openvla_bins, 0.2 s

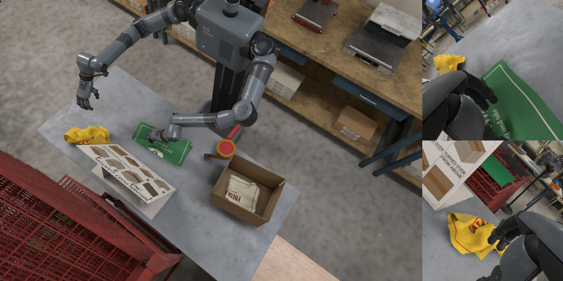R -619 -201 1302, -6 41 91, -36 84 -40, 55, tips 17 11 124, 27 82 125, 6 82 125, -16 83 121. L -277 -5 1362, -6 42 91, 92 38 -12, 56, tips 17 -10 124, 27 -82 125, 6 -83 125, -16 -83 121. Base. Camera 1299, 7 -42 -91

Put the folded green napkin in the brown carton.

128 128 128 128 128 128 147 128 128 128 128 128 128 128 128 128 128 128 128 126 131 140 128 128 128 149 128 128 128 128 128 128 128 128 128 128 128 128 128 128 128
